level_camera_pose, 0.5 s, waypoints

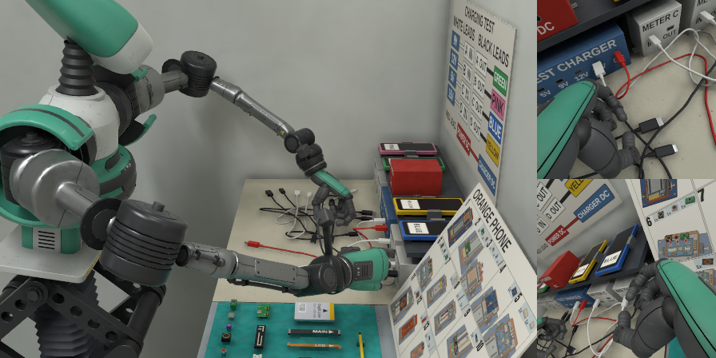R 172 599 1146, 3 29 96, 100 3 -4, 6, tips 17 31 106, 18 62 108, 6 43 74, -10 40 66, -21 39 60. L 137 689 1441, -15 93 -34, -98 -11 15, 6, tips 17 -32 107, 18 -63 108, 7 -44 74, -10 -40 66, -21 -40 59. Base. Camera 714, -1 36 93, 100 2 0
R543650536503529596600503496006t500500500i500500500m500500500r500500500l500500500 L534672610485593466402489515006t500500500i500500500m500500500r500500500l500500500 B500500500

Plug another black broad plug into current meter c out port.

R543650536503529596600503496008 L535672611483592466403489520006t500501501i499500500m500501499r500500499l499500500
